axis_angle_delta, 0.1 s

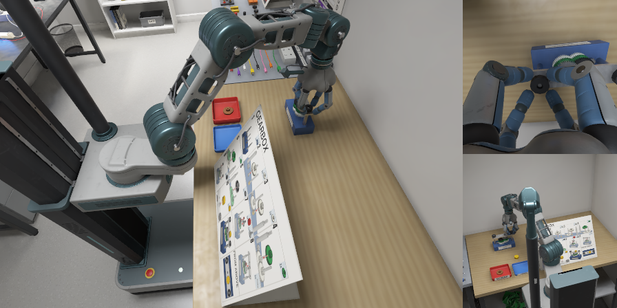R 658 138 978, 0 0 -100, 77 63 0, 34, tips 0 -27 157, 27 0 158, 0 27 158, -27 0 158. Base. Camera 372 -467 1553, 1 61 -80, 99 -9 -5

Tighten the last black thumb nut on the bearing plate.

position: 0.0 0.0 0.1; rotation: 0.00 0.00 1.00 27.5; gripper: 3.5; thumb: 0.0 0.1 0.0; index: 0.0 0.0 0.0; middle: 0.0 0.0 0.0; ring: 0.0 0.0 0.0
base: 0.0 0.0 0.0
